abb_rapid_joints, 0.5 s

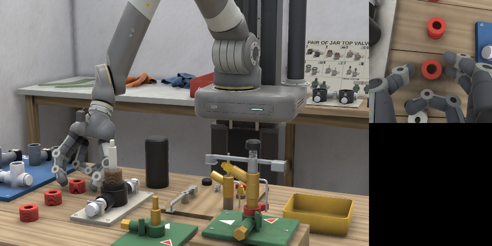R joints 10 37 -33 130 101 42 -61, 514 -272 29, 55 -5 -84, -1 -100 5, 60, tips 0 -43 176, 30 32 178, 0 40 178, -30 -25 119. Torso joints 776. Camera 1680 459 456, -91 -35 -21, -36 93 -1
MoveAbsJ [10.5,36.6,-32.8,130.1,101.5,42.3,-60.8], vmax, fine, tool0;
g_MoveTo 60.3;
Set_thumb [0.0,-43.2,175.7];
Set_index [30.3,32.4,178.0];
Set_middle [0.0,40.3,178.4];
Set_ring [-30.3,-25.3,119.2];
Set_torso [776.3];

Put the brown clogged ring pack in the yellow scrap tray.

MoveAbsJ [9.1,27.8,-34.6,130.8,90.2,37.3,-48.6], vmax, fine, tool0;
g_MoveTo 60.4;
Set_thumb [0.0,-43.8,175.6];
Set_index [30.3,32.7,178.6];
Set_middle [0.0,40.4,178.3];
Set_ring [-30.3,-25.1,118.7];
